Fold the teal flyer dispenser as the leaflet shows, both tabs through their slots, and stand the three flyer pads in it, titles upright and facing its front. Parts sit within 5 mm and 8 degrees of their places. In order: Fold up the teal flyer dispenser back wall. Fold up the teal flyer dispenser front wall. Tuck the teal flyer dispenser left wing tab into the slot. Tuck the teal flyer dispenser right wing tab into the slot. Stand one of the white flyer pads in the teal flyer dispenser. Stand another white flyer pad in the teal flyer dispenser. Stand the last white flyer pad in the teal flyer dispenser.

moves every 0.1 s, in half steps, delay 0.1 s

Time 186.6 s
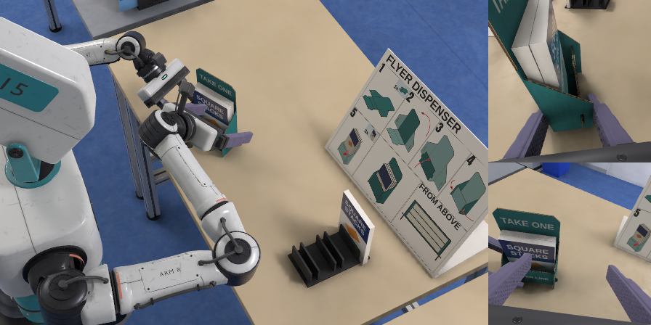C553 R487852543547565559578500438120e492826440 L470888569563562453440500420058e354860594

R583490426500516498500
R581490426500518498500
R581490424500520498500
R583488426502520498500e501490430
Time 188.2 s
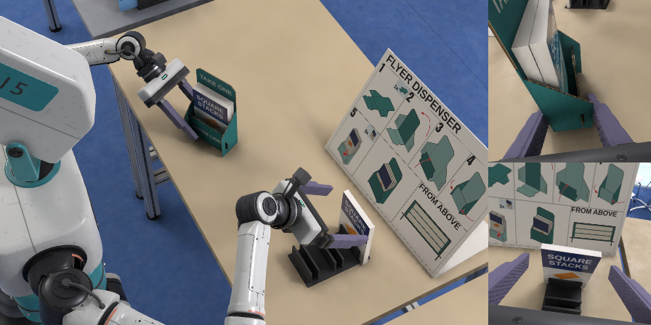C553 R548855485569563536546500411128e489829388 L470888569563562453440500420058e354860594

hold
R502500502500502500492
R513508507
R523518512
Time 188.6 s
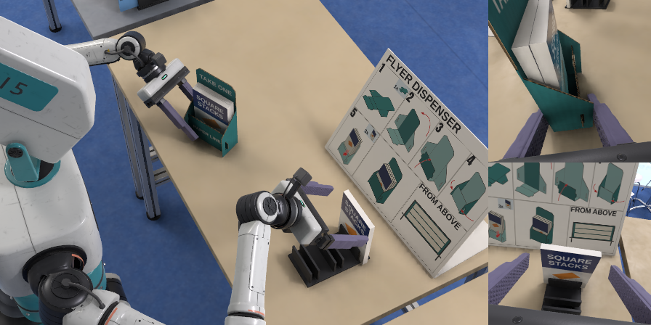C553 R548855485569563535545500411124e489829388 L470888569563562453440500420058e354860594

R527522514
R523520512
R513512507
hold
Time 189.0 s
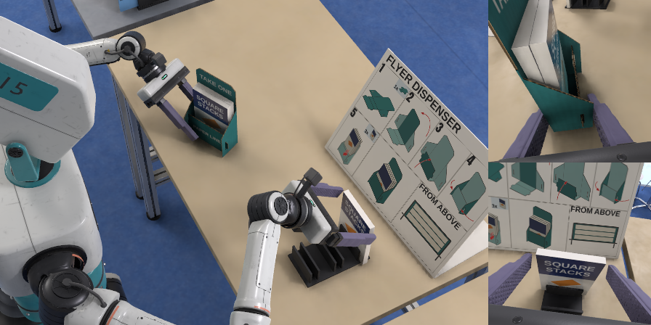C553 R553860487569563535545500411120e490831392 L470888569563562453440500420058e354860594

R502500500
R502500500500500500480
hold
hold
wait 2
